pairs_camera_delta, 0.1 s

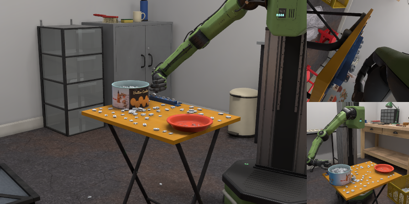R -20 -60 1884, -67 27 -69, 74 15 -66, 0, tips 17 40 106, 20 51 108, 6 44 67, -10 41 59. Base. Camera 444, 1 -97 -24

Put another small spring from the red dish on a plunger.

position x=+1 y=+6 z=+1 rotation rx=+0.5 ry=+1.0 rz=+0.2 thumb thumb_x=+0 thumb_y=+3 thumb_z=-1 index index_x=+0 index_y=-2 index_z=-1 middle middle_x=+0 middle_y=+0 middle_z=+1 ring ring_x=+0 ring_y=+0 ring_z=+0 | base forward=+0 left=+0 turn_left=+0.0
